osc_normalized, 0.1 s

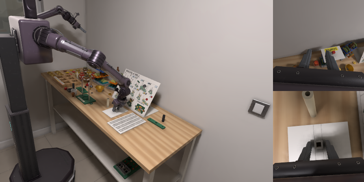R 481 -383 22, -1 42 -91, 100 2 0, 37. L 618 365 526, 75 -23 -62, -30 -96 0, 37. Base. Camera -278 -1312 721, 66 63 -40, 72 -69 10

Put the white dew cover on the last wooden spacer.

[0.000, 0.000, 0.000, 0.000, 0.000, 0.000, 0.67, 0.000, 0.000, 0.000, 0.000, 0.000, 0.000, 0.33, 0.000, 0.000, 0.000]
